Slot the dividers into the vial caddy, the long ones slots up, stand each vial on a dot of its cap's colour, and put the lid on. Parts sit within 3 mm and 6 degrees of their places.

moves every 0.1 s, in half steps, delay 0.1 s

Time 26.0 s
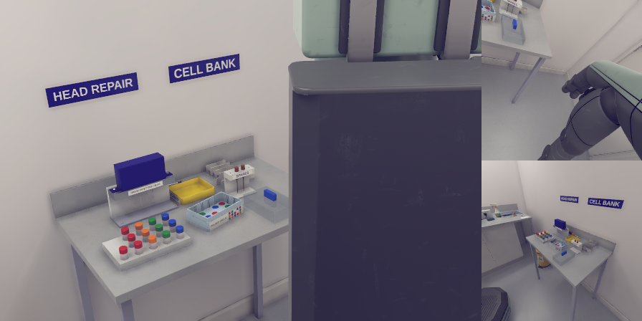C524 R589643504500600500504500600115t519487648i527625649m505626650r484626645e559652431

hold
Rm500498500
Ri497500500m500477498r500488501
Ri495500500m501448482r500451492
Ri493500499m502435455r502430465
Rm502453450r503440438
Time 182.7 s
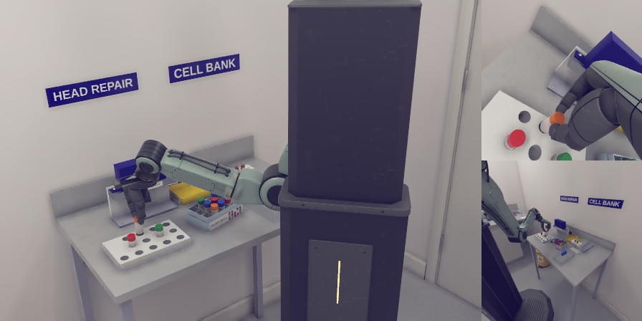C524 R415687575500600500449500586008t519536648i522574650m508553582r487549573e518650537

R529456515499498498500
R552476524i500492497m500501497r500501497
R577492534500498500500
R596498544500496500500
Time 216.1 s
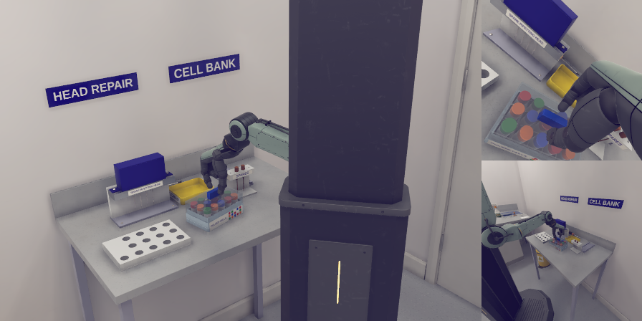C524 R472682607498600502434497575017t520530649i520582650m508551588r486548579e561628529

hold
Rm500501501
R500494500t500497500i500503500
R500486500t499493500i499506500
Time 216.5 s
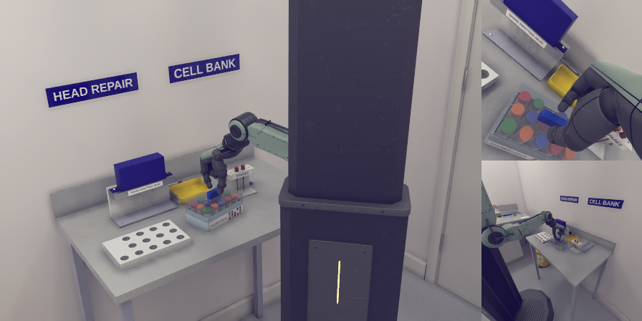C524 R472682607498600502434497575016t520531649i520581650m508552589r486548579e561628529

R500470500t499490500i499509500
R500448500t500491500i499509500
R500434500
R500432500
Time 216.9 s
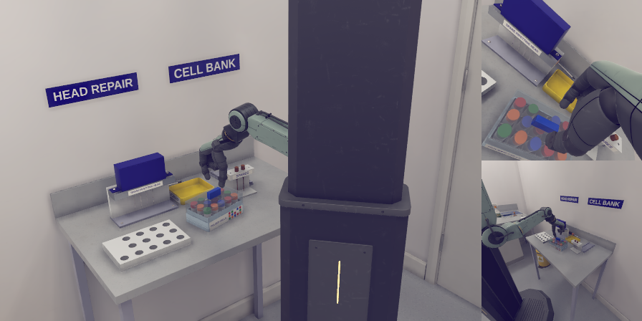C524 R471673607498600502434497575032t519521649i519591650m508552590r486548579e560628529

R500444500
R500462500
R500480500
hold
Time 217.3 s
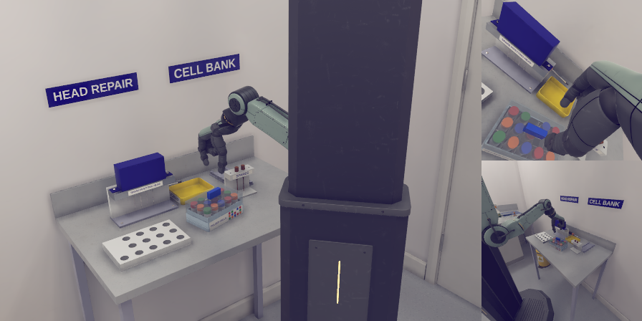C524 R472663607498600502434497575034t519520649i519593650m508552590r486548579e559628531

hold
hold
hold
hold
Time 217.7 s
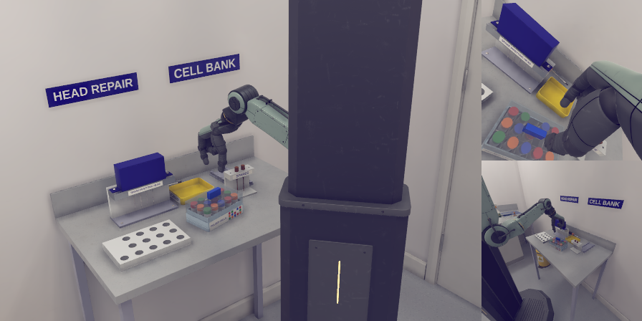C524 R472662607498600502434497575034t519520649i519593650m508552590r486548579e559628531

hold
hold
hold
hold
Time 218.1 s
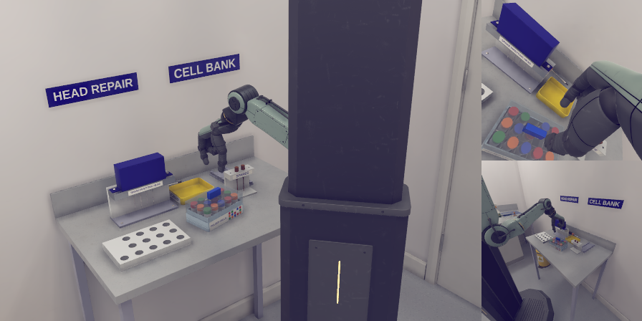C524 R472662607498600502434497575034t519520649i519593650m508552590r486548579e559628531

done
